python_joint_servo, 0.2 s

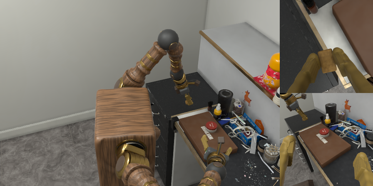R joints 147 64 30 133 10 -15 105, 392 -117 296, 30 90 -32, 86 -40 -32, 100. L joints 148 -2 -29 134 103 -25 60, 388 362 142, 39 0 -92, -1 -100 0, 24. Torso joints 226. Camera 21 -997 1286, 5 79 -62, 100 -8 -2
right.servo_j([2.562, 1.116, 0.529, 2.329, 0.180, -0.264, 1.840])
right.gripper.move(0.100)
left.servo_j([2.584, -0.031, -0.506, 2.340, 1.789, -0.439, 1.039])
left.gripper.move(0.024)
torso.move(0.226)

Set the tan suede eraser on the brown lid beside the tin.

left.servo_j([2.581, -0.071, -0.404, 2.323, 1.750, -0.459, 0.990])
left.gripper.move(0.010)
